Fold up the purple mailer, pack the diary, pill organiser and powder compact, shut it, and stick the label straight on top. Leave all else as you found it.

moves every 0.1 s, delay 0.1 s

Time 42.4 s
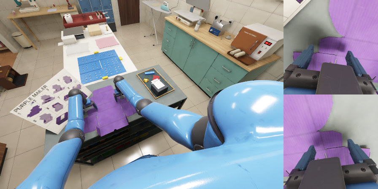C553 R456696384496600498591504542094e505623321 L394696355503600502591496542093e422626280

hold
hold
hold
R507481500499500503500 L495481494501500497500
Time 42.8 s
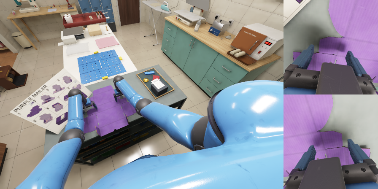C553 R456696384496600498591504542094e504623321 L393696355503600502591496542093e421626280

R517465501497500505500 L489465487502500494500
R532473500497500506500 L480473475503500493500
R544489498497500506500 L472489465503500494500
R548500492497500506500 L474500459502500494500
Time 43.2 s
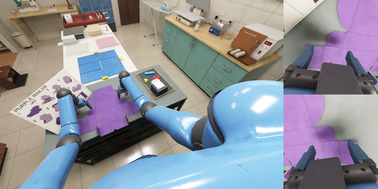C553 R472686383486599494590515541094e515632317 L383686343513599507590485542093e417632272

R546505485497500506500 L482505456502500493500
R538511473496500506500 L496510454502500493500
R528515466497500505500 L508514456502500495500
R513518475501500498500 L511519474499500502500
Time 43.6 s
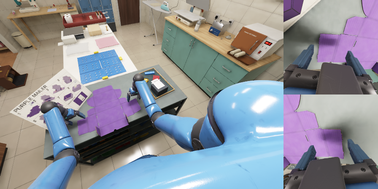C553 R487691372479597491589523540094e528643305 L383692324521597510588477541093e418641256

R500521489504500491500 L509522493496500509500
R493524497505500487500 L507524504494500512500
R492524499505500488500 L505524505494500512500
R495519500503500493500 L504519503496500508500
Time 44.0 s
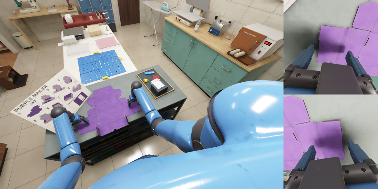C553 R484700370494600497591507542094e525644301 L385701324506600503590493542093e424644255

R498513498501500497500 L503512501
R494505496 L506505502
R490502494 L511503504
R492501496 L509502504
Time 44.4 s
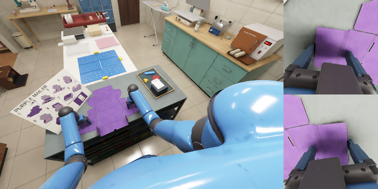C553 R482703369497600499591503541094e523644301 L387703326502600501591497542093e426644256

R495500499 L504501503
R495494499498500504500 L504495502501500496500
R495487498497500507500 L504487502503500493500
R495481497495500511500 L505480503505500488500
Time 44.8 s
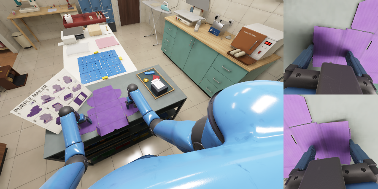C553 R481700368492600496591509541094e524644301 L388700325509600504590491543094e425644255

R495477497493500515500 L506476503507501485500
R494476497492500517500 L507475503508501483500
R493477497493500517500 L508477503508500483500
R492479496494500514500 L509479505506500486500
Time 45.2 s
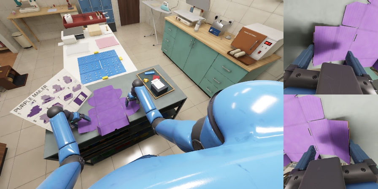C553 R479690368470595487586533539094e528644303 L391691327530595514586467540094e421643255

R490483495495500509500 L510482505504500490500
R488487495497500505500 L512487505503500495500
R488491494 L513491505501500498500
R490495495 L511494505
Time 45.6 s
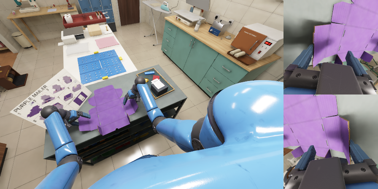C553 R474684365462591482583542537094e528644303 L396685329538591517582458538094e420643255

R494497497501500499500 L506497503500500501500
R504499502503500495500 L496499498498500505500
R515501507504500491500 L484501493495500509500
R523502512505500488500 L475502491494500513500
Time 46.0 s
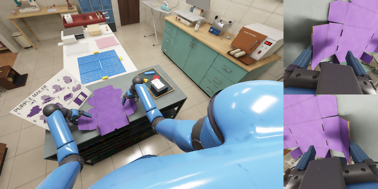C553 R476684366469594486586534539094e527644303 L394684328531594514585466540094e421643256

R522503517506500487500 L473503495494500514500
R503502525505500489500 L479502514495500510500
R482501533503500493500 L487501534497500507500
R470501535503500495500 L493501545498500506500
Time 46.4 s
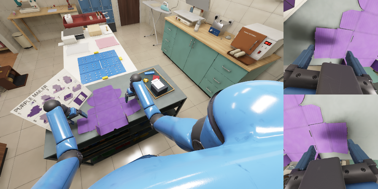C553 R475685379485599493590516541094e521638311 L384685337515599507590484541093e418638264

R466503530503500495500 L499503545498500505500
R462505516503500495500 L512505540498500505500
R461508503503500495500 L524508532498500505500
R470520496503500496500 L523520520498500505500
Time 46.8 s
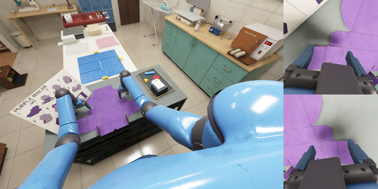C553 R461688384493600496591508542094e509626319 L390688351508600503590491542093e419628277

R481530495502500496500 L515530510499500505500
R491522497 L507522504
R497507500 L502507502
R500501500501500500500
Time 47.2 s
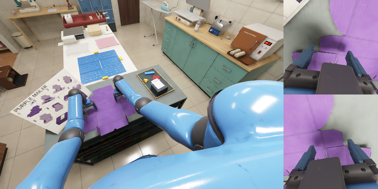C553 R456696384497600498591504542094e504622321 L393697355504600501591496542093e421626281

hold
hold
hold
hold
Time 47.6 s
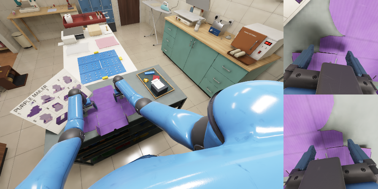C553 R456696384497600498591504542094e504622321 L393696355504600502591496542093e421626281

R501500501
hold
L501500500
hold
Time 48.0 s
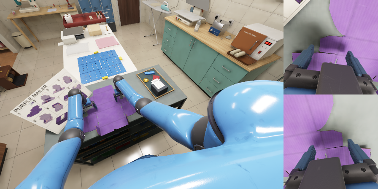C553 R456696384497600498591504542094e504622321 L393696355504600502591496542093e421626280

hold
L500499500
R504490500499500502500 L497489497500500499500
R511472500498500505500 L493472492501500496500
R524469500497500506500 L485469483503499494500
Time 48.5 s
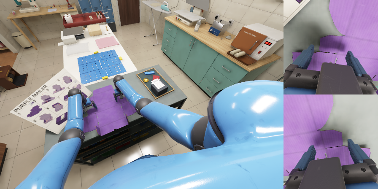C553 R458693384494600497591506542094e507625319 L393693354506600502591494542093e421627278

R539482500497500506500 L475482472503500493500
R547496496497500506500 L473495462503500493500
R548503490497500507500 L477502458503500494500
R542508480497500507500 L489508455502500494500
